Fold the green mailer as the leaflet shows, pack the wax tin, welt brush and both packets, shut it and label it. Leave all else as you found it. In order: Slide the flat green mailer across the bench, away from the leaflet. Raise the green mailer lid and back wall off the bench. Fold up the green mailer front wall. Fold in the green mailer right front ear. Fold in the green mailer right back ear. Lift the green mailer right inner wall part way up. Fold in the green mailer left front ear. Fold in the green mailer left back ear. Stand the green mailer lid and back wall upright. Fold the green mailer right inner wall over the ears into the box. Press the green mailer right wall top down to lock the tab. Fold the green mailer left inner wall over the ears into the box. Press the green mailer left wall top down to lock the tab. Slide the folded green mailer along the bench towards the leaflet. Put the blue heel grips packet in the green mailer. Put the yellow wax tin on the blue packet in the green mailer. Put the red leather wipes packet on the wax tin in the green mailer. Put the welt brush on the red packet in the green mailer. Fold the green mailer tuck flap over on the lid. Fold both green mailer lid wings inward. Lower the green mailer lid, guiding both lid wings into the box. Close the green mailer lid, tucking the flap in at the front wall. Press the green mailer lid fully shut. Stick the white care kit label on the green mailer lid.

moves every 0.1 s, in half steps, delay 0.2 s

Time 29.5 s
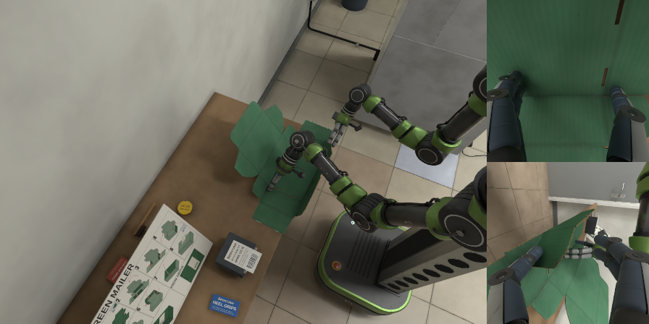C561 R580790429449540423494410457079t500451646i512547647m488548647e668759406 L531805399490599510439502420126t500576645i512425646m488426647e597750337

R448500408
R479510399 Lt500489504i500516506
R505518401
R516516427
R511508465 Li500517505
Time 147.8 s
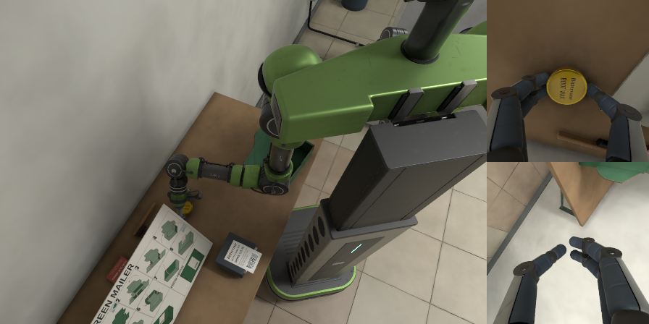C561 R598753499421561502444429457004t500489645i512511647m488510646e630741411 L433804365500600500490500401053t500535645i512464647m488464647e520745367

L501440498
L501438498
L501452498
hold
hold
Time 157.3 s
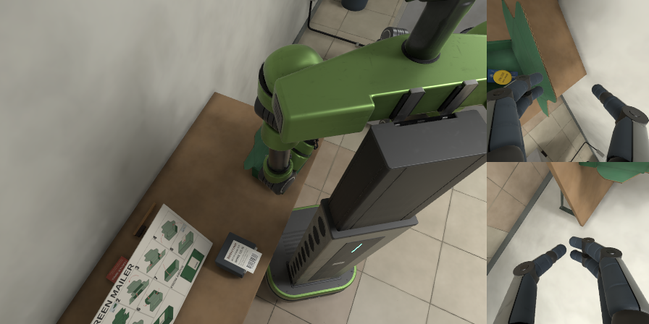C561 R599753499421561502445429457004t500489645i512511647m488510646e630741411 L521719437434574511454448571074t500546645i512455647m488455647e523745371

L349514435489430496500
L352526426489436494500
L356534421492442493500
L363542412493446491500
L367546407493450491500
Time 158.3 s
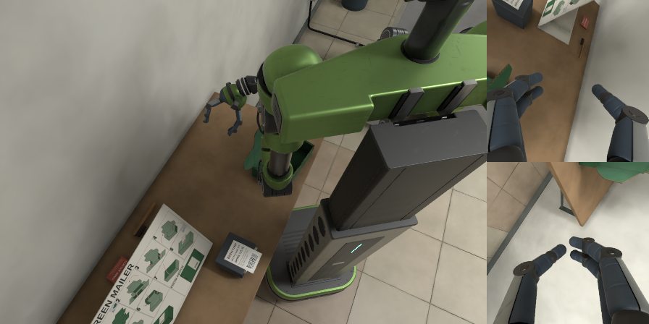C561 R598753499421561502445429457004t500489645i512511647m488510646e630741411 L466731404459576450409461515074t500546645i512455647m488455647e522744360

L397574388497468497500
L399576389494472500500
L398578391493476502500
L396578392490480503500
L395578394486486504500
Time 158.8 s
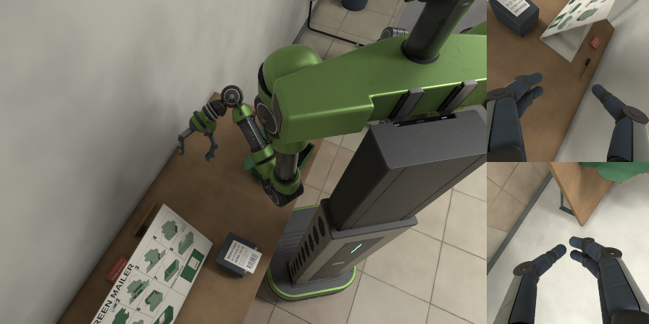C561 R598753499421561502445429457004t500489645i512511647m488510646e630741411 L447743385472576441407463497074t500546645i512455647m488455647e528744358

L393578393482490504500
L394578396480494504500
L394580396476498502500
L397580394475502500500
L399582395472506497500
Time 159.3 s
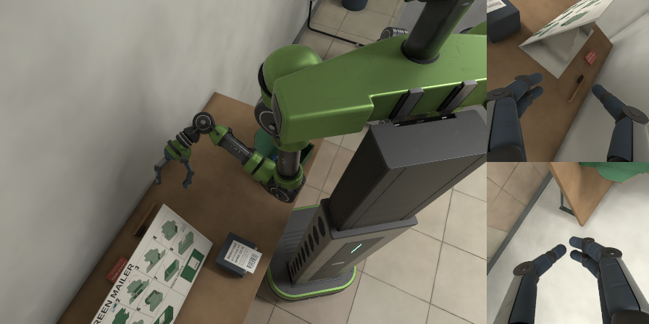C561 R598753499421561502445429457004t500489645i512511647m488510646e630741411 L426757365477568430408461492074t500546645i512455647m488455647e528744363

L401586394469508491500
L403590395467512486500
L405594395464514481500
L411600397462518476500
L416604399460520469500
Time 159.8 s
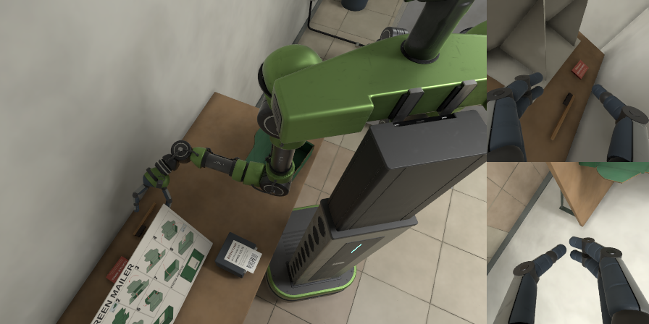C561 R598753499421561502445429457004t500489645i512511647m488510646e630741411 L404774343477551417406466505074t500546645i512455647m488455647e517745368

L426604407461522465500
L436600415464522462500
L454588431470522464500
L470572445477518469500
L485548465486512478500
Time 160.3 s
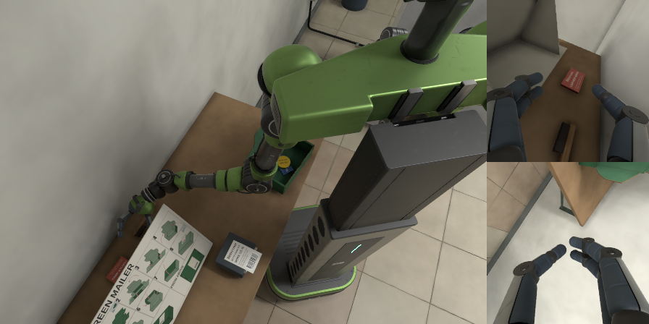C561 R598753499421561502444429457004t500489645i512511647m488510646e630741411 L389791325475532409403491524074t500546645i512455647m488455647e500743368

L494526481
hold
hold
hold
hold
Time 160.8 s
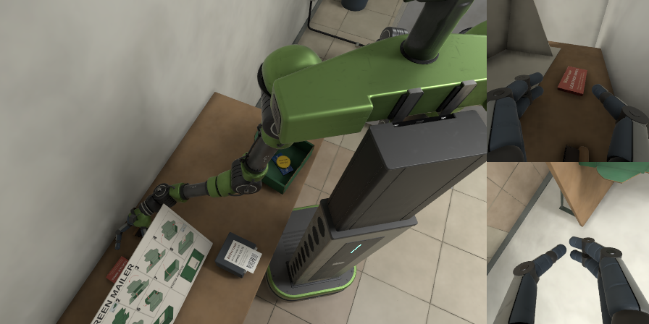C561 R598753499421561502444429457004t500489645i512511647m488510646e630741411 L387798321473529408404502529074t500546645i512455647m488455647e496741367

hold
L491510478501502492500
L479520457501502485500
L471526443501504479500
L468526440501504479500
L475526451500504481500
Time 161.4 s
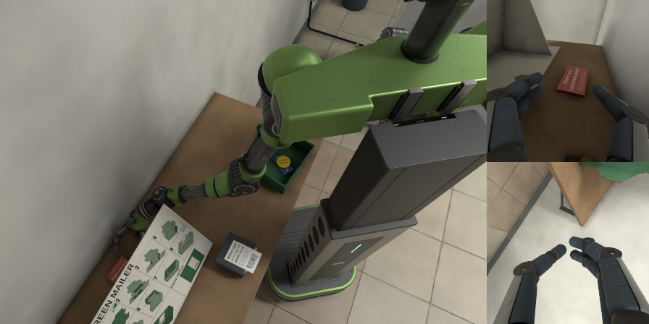C561 R598753499421561502445429457004t500489645i512511647m488510646e630741411 L384800316474530408405507530074t500546645i512455647m488455647e491740366

L481522462501502485500
L491520478
L496514488
L499510496
hold
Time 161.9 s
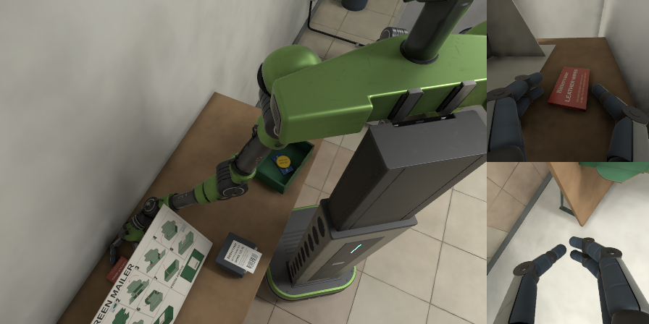C561 R598753499421561502444429457004t500489645i512511647m488510646e630741411 L380805310475533409406516531074t500546645i512455647m488455647e483737363

hold
Lt500502501
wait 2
L501506496
L500508494t500497500i500504500m500504500
Lt500496500i500505500m500505500
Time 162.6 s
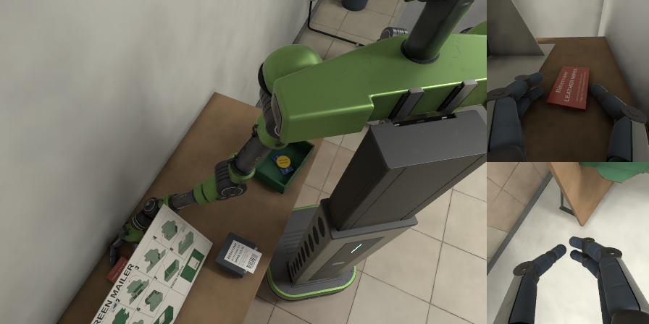C561 R598753499421561502445429457004t500489645i512511647m488510646e630741411 L380805310475533409406516532073t500545646i512455647m488455647e483737363

Lt500496500i500505500m500505500
Lt500495500i500505500m500505500
Lt500495500i500505500m500505500
Lt500495500i500505500m500505500
L505506498t500495500i500505500m500505500
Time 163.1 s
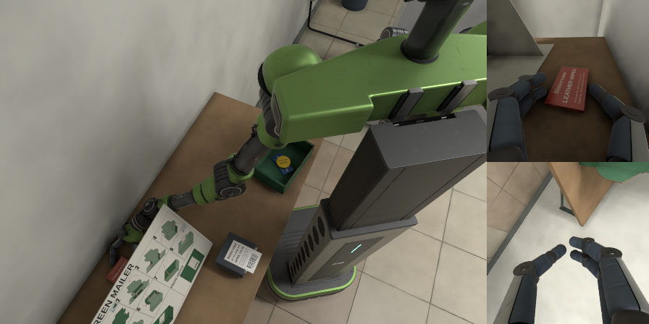C561 R598753499421561502445429457004t500489645i512511647m488510646e630741411 L379805309474533409406515532061t500541646i512462647m488462647e482736363

Lt500495500i500505500m500505500
Lt500495500i500505500m500505500
Lt500495500i500505500m500505500
Lt500500499i500505500m500499500
Li500505500
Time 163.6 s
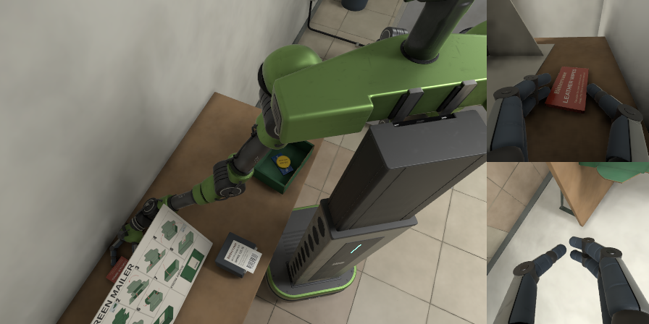C561 R598753499421561502445429457004t500489645i512511647m488510646e630741411 L379805309475533409406516532053t500537646i512468647m488466647e482736363

Li500505500
Li500505500m500501500
Lt500500501i500505500m500501500
Li500505500
Li500505500
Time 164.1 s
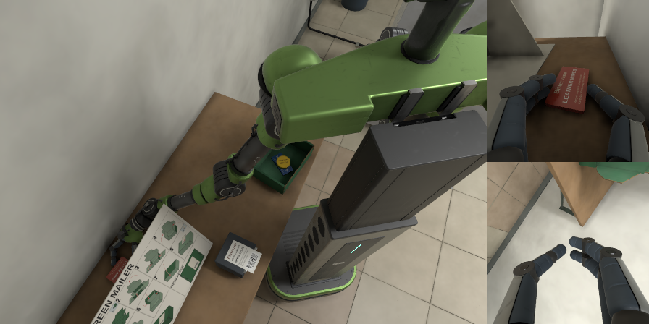C561 R598753499421561502445429457004t500489645i512511647m488510646e630741411 L380805309475533409406516531050t500538645i512476647m488465647e481736363

Li500505500
Li500505500
Li500505500
Li500505500
Li500505500
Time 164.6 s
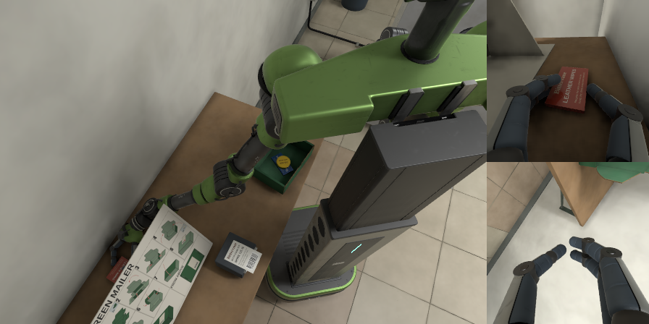C561 R598753499421561502445429457004t500489645i512511647m488510646e630741411 L380805309475533409406516531047t500538646i512482647m488465647e481736363

Li500506500
Li500506500
Li500506500
Li500506500
Lt500499500i500503500
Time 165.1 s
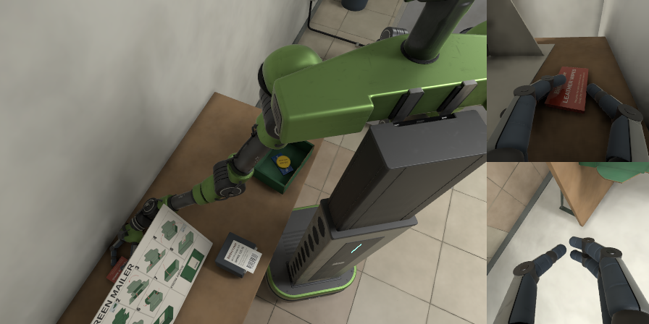C561 R598753499421561502445429457004t500489645i512511647m488510646e630741411 L380805309475533409406516531043t500538646i512490647m488465647e481736363

Lt500496499i500502498m500503499
Lt500492499i500503498m500506499
Lt500490498i500504497m500507499
Lm500507499
Li500503499m500509499
hold
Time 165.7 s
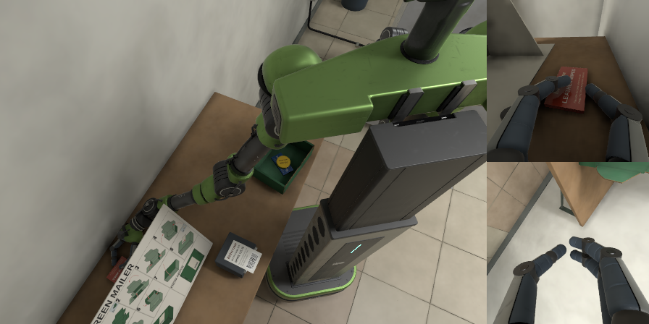C561 R598753499421561502444429457004t500489645i512511647m488510646e630741411 L380805309475533409406516532036t500535645i512497644m488465646e481736363

Li500502500
L504502499m500510499
L504494499500500500500t500492499
L506486500499498504500
L509474505499498508500
L513466511499496515500t500496500i500499501m500509499
L519460524499494516500t500498500i500497502m500507499
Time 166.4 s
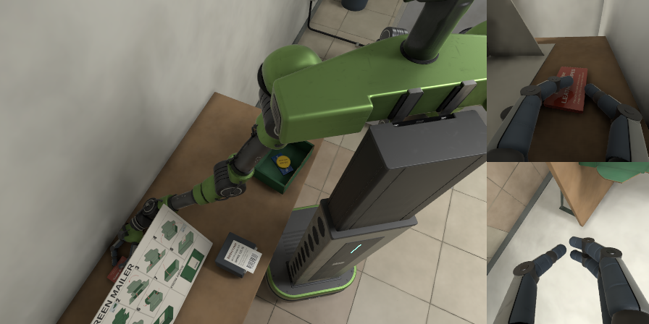C561 R598753499421561502444429457004t500489645i512511647m488510646e630741411 L380804309475532409406515531035t500534645i512499644m488465647e483737363

L526460530498494518500t500498500
L521468526499496515500
Li500499500
hold
L504496501
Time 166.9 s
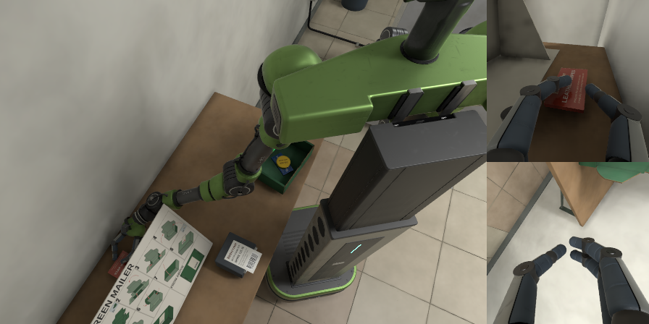C561 R598753499421561502444429457004t500489645i512511647m488510646e630741411 L383797314475529408404505528037t500535645i512497646m488466647e491740365

hold
hold
L524474529512490515500
L545450560524480529500
L564430584533474539500
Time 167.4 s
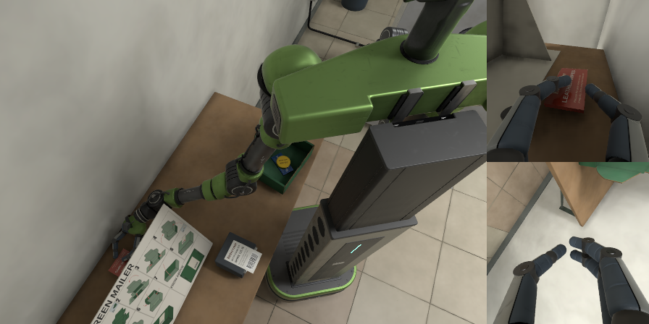C561 R598753499421561502444429457004t500489645i512511647m488510646e630741411 L384797314475529408404505528037t500535645i512496645m488466647e492740366

L575420589536472542500t500496500
L581416589536472538500t500495500i500501500m500507499
L584416586535472533500t500494499i500502499m500508499
L587416585534474529500t500493499
L588418581534476524500t500492499i500502499m500509499
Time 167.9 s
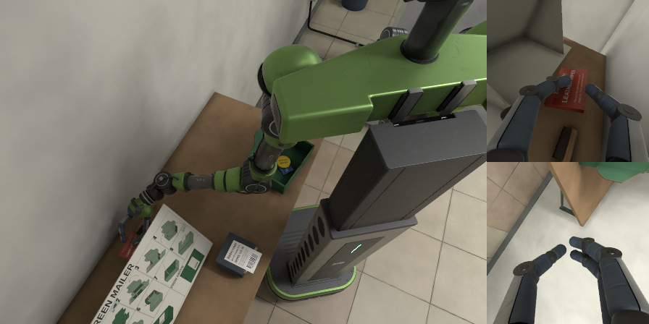C561 R598753499421561502444429457004t500489645i512511647m488510646e630741411 L396784330481544412403476509037t500535646i512497645m488466647e509744369

L590420582531478521500i500502499m500510498
L593420581528480518500
L595422581524484515500t500492498i500502499m500512498
L597424580523486512500
L598424578520490509500
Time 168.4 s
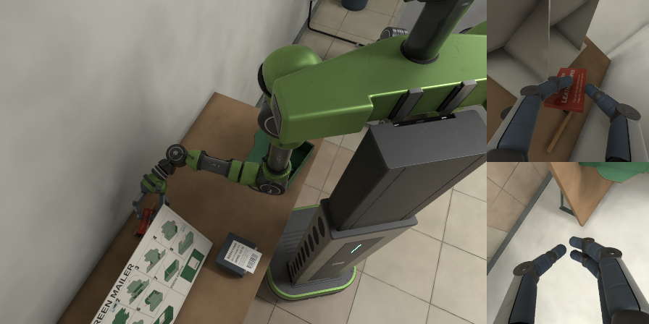C561 R598753499421561502444429457004t500489645i512511647m488510646e630741411 L416767349485560422409460487034t500534645i512499644m488465647e521745367

L600426577516492508500
L601428575513496506500
L603430576509500505500
L605432575504506506500
L605432575500510506500
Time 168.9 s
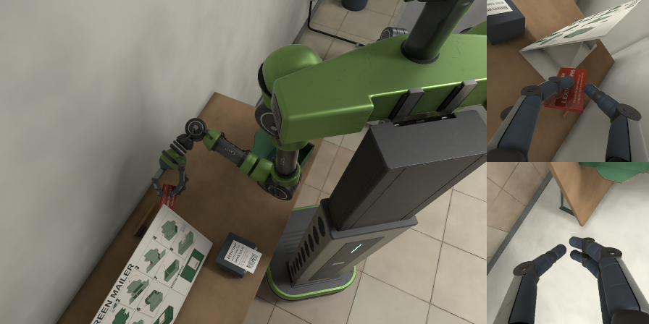C561 R598753499421561502444429457004t500489645i512511647m488510646e630741411 L433754364484568428412457479034t500534645i512500644m488465647e528744362

L608432573495518507500
L609432571492524510500
L609430570486532516500
L610430568482538521500
L611430566478546526500
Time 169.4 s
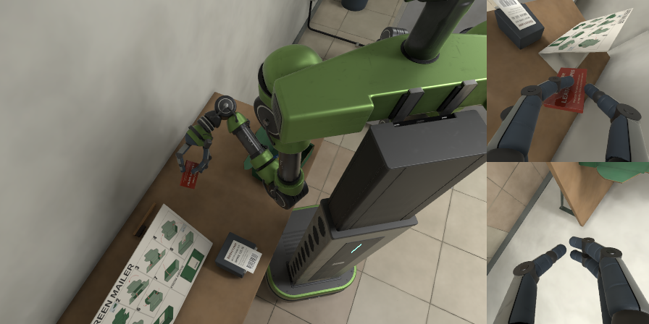C561 R598753499421561502445429457004t500489645i512511647m488510646e630741411 L454740379472566430413452489034t500534645i512500644m488465647e529743352

L611430564478552533500
L610430561479560537500
L611434558481564542500
L615438554484568545500
L618444549488572547500
